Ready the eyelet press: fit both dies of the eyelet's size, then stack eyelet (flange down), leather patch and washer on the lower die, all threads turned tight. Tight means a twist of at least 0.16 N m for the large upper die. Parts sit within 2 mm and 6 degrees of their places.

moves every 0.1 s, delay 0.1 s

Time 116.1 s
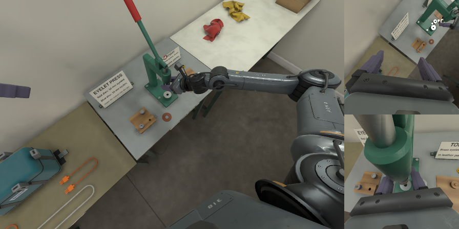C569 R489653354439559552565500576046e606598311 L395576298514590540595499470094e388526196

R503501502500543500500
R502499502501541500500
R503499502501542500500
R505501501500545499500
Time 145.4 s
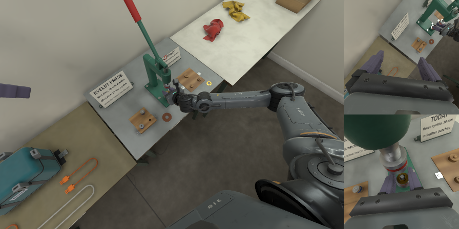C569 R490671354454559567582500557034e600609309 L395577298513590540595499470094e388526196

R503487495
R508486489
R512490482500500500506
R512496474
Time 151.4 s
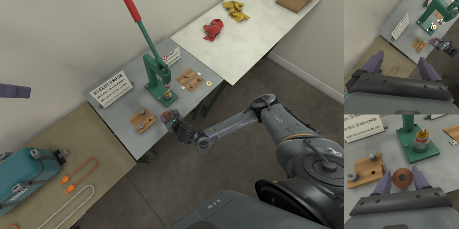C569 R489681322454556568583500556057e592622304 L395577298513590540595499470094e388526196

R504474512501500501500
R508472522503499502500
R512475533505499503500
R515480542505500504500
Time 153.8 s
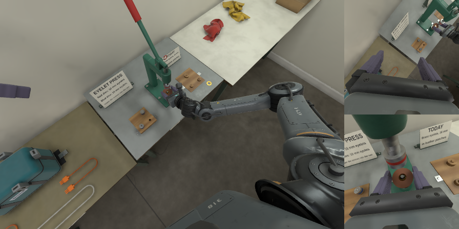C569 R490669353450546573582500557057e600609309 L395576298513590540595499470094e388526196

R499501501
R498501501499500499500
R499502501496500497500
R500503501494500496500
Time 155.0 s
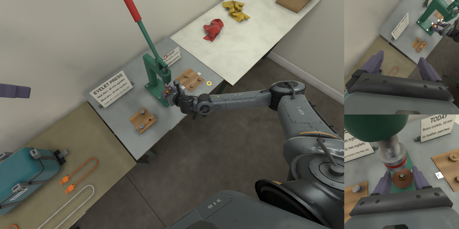C569 R490672354453557568582500557057e600608310 L395576298513590540595499470094e388526196

hold
hold
R500500500500500500513
hold
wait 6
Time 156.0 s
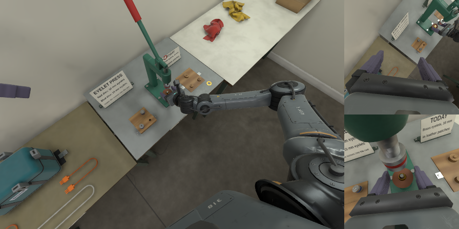C569 R490672354453556568582500557070e600608310 L395576298513590540595499470094e388526196

hold
R501495498
R503488495
R508486490
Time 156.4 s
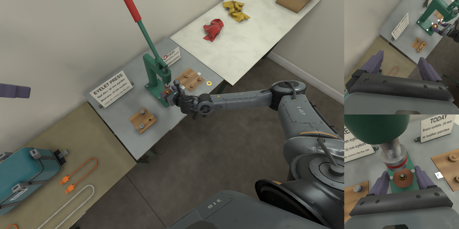C569 R490670353453556568582500557070e601608310 L395576298513590540595499470094e388526196

R514489482
R520494483500501500500
R525498491500502500495
R531502505500504500500
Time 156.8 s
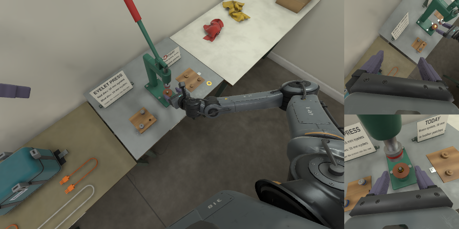C570 R497666347454557568583500556070e607605308 L395576298514590540595499470094e388526196

R539506517500506500491
R545508522500507500500
R549509524500507500495
R550509526500507500500
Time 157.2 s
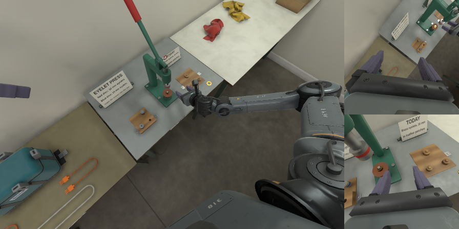C569 R518669356461557573588500547056e619598302 L395576298514590540595499470094e388526196

R549509526500508499496
R549509525500508499500
R549509525500508500496
R549509525500508500500
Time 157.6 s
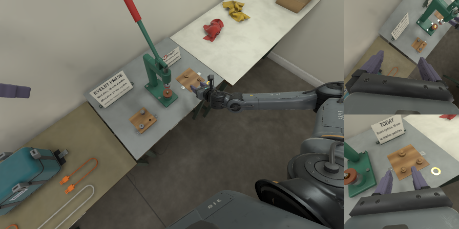C569 R537673365469557576593500538048e625593299 L395576298513590540595499470094e388526196

R549509525500507500497
R543510523500506500500
R534511520500505500500
R520512517500504500500
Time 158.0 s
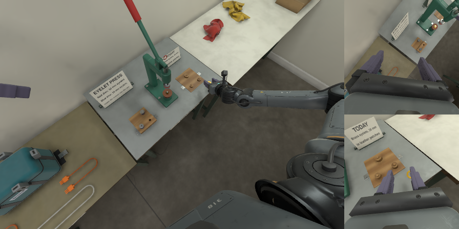C569 R557677376477557579596500528045e629589296 L395576298514590540595499470094e388526196

R508514515e491506508
R501512510e491506508
R500505505e496504503
hold
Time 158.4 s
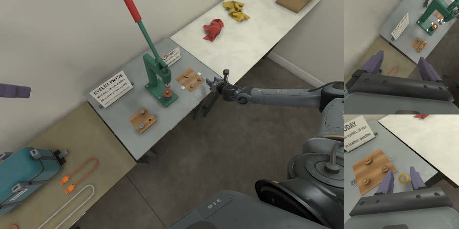C569 R561682382479557580597500526045e627591297 L395576298513590540595499470094e388526196

hold
hold
hold
hold
hold
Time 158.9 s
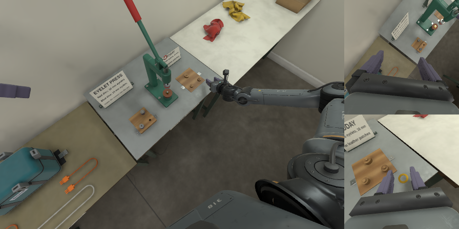C569 R561682382479557580597500526045e627592297 L395576298513590540595499470094e388526196

R499502501
R499504502
R499505502500501500500
R499505502
R499505502
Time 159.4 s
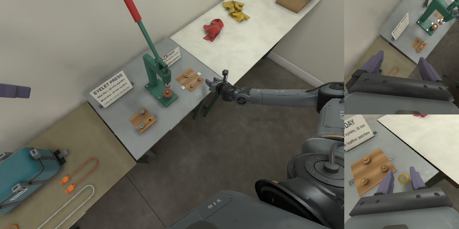C569 R560684382479557580597500525045e626593298 L395576298513590540595499470094e388526196

R499505502
R499506501
R499506501
R500505501
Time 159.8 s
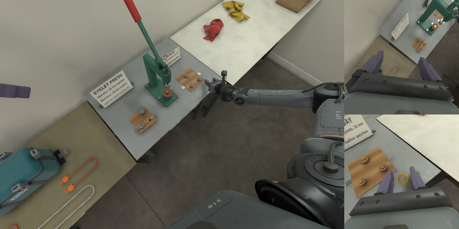C569 R560686383479557580597500525045e625594299 L395576298513590540595499470094e388526196

R500505500
R500505500
R500506500
R500506500
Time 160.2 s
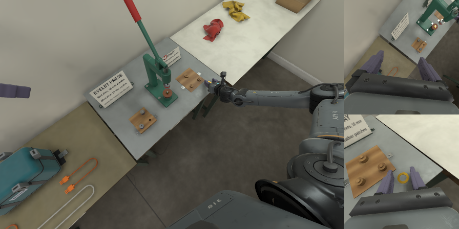C569 R560688383479557580597500525045e624596299 L395576298513590540595499470094e388526196

R500500500
R500500499
hold
hold
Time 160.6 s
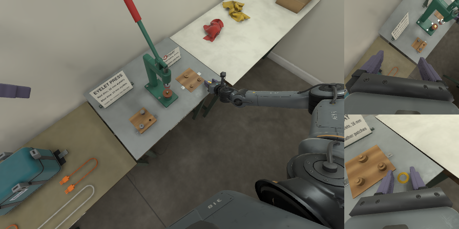C569 R560689383479557580597500525045e624596299 L395576298513590540595499470094e388526196

R501500500
hold
R501500500500500500484
R501500499
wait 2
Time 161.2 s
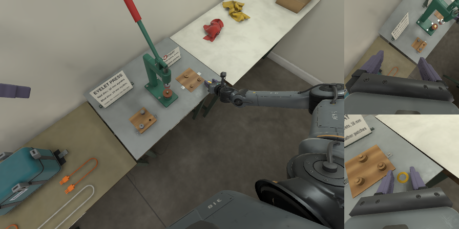C569 R560689383479557580597500525045e624596299 L395576298513590540595499470094e388526196

hold
hold
hold
R499498500
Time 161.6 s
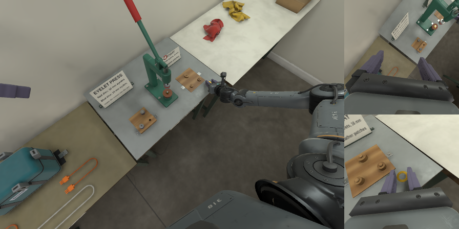C569 R560689383479557580597500525031e624596299 L395576298513590540595499470094e388526196

R499495500
R500488500
R500482500
R500485500
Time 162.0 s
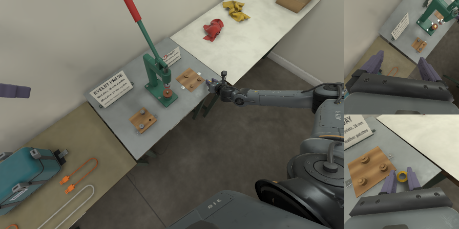C569 R560685383480557580597500525031e625595299 L395576298513590540595499470094e388526196

R500493500
hold
hold
R499491500
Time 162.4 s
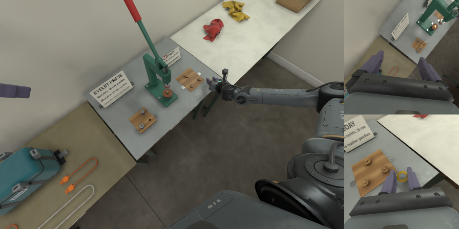C569 R560682383479557580597500525031e626592298 L395576298513590540595499470094e388526196

R497482499501500500500
R492478495501499500500
R484478490501498500500
R473483483501497500500
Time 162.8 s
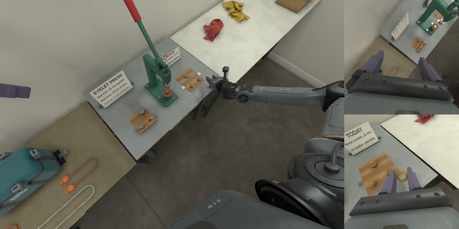C569 R557674381479556580597500526031e628589297 L395576298513590540595499470094e388526196

R464490477502496501500
R458494474502495501500
R456496472502494501500
R455495472502494501500
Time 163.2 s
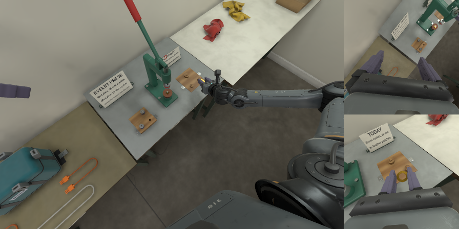C569 R539669369472553580594500533031e626593298 L395576298513590540595499470094e388526196

R455495472502495501500e483516510
R455495472503495501500
R455495472503495501500
R456496471502495501500
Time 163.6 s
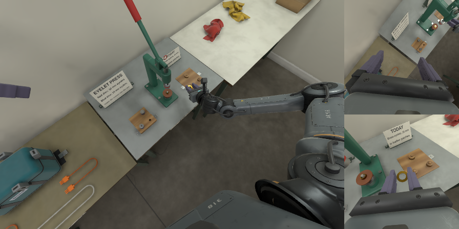C569 R521668358466550579592500540031e620598302 L395576298513590540595499470094e388526196

R456495472502495501500
R459496475502495501500
R463497480502495501500
R470498492502497501500
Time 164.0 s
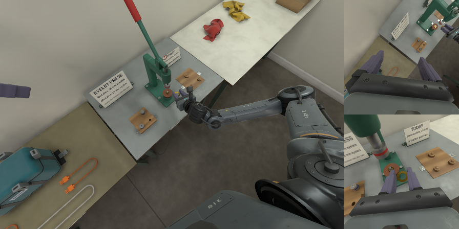C569 R503666347459548578588500547031e608609305 L395576298513590540595499470094e388526196

R476499504501498500500
R481500516501499500500
R485502522e489499506
R491505517
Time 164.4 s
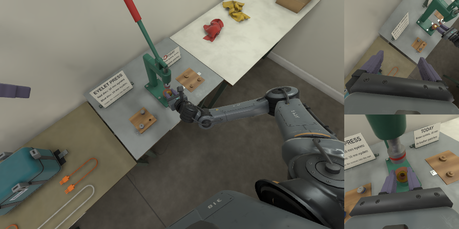C569 R493666350457546578587499549031e600613307 L395576298513590540595499470094e388526196

R495508508
hold
hold
R501500500
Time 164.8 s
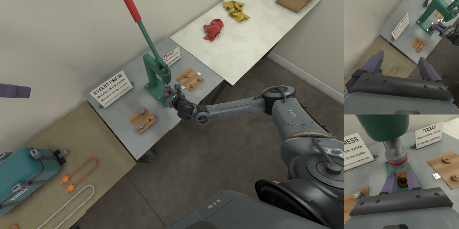C569 R491668353457546578587499549029e597613308 L395576298513590540595499470094e388526196

R500500500
R501499498
R505497491
R510494481499501500510
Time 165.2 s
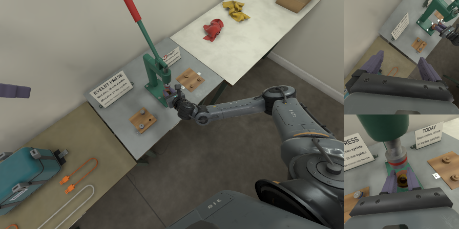C569 R491667352457546578587499549029e598613308 L395576298513590540595499470094e388526196

R512489468496505499500
R511486463494509497525
R506488470494508497500e478498511
R503491480494507498500e471487519
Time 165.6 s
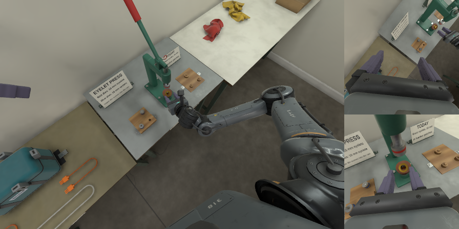C570 R496663339464552578591500542049e597614308 L395577298513590540595499470094e388526196

R501492484495507499500e460476527
R501493484495506498500e449462531
R502493486495506497506e450452529
R503491486495507497500e462456521
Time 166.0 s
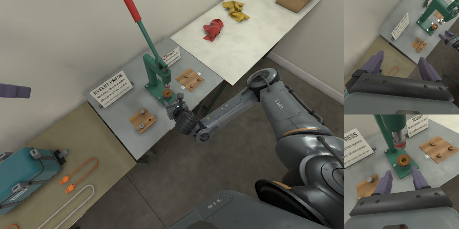C569 R497660331472559576594501534060e581604318 L395577298513590540595499470094e388526196

R504491484495508497500e477471511
R503493486496506498500
hold
R500499499
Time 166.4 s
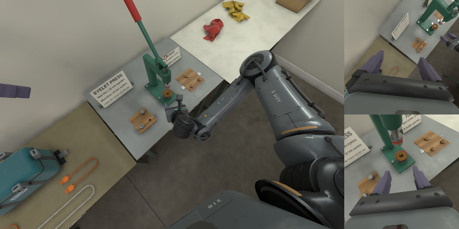C569 R498656325481564574597500525060e570590324 L395576298513590540595499470094e388526196

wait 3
R500500500
hold
hold
R499502506503498501500e507502499
R497504513507496503495e512501498
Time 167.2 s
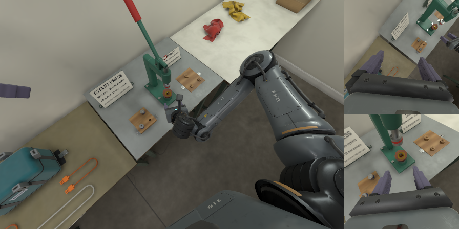C569 R498656326481564575597500525060e571590324 L395577298513590540595499470094e388526196

R496507521510493504500e511495501
R494509525512492505491e496484503
R494509523511492505500e480481505
R494507519510493504500e481504500
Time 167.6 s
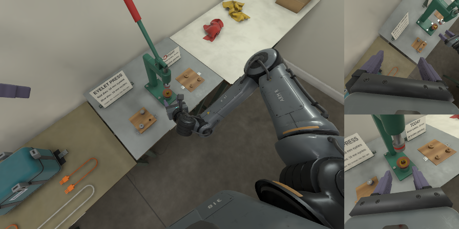C569 R496660335469550581594501535051e569585325 L395577298513590540595499470094e388526196

R495506518509493503496e497522495
R497508520511493504500e511525494
R496508525513492505500e517524493
R495507522511493504500e516520493
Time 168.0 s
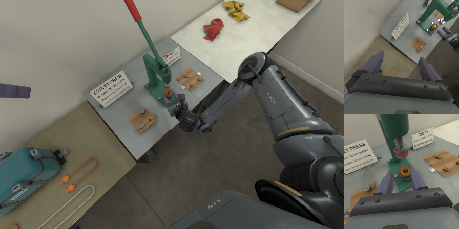C570 R494662342459537583590501544047e570592323 L395577298513590540595499470094e388526196

R497506516508495503500e513515494
R499503508505497502500e508510496
hold
hold
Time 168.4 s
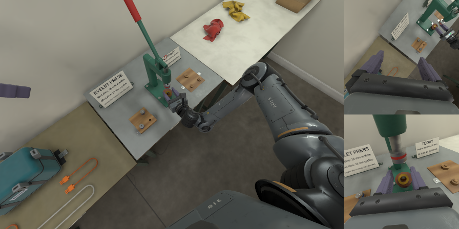C569 R493665350451524584586499551047e575599321 L395576298513590540595499470094e388526196

R499500500
hold
hold
hold
